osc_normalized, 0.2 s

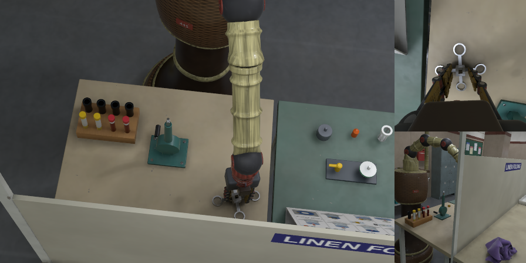R 611 398 34, 0 0 -100, 58 -81 0, 44. Camera 1308 532 1908, -40 -16 -90, -45 89 4

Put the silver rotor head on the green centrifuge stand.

[0.001, 0.002, -0.001, 0.006, 0.000, 0.000, 0.76]
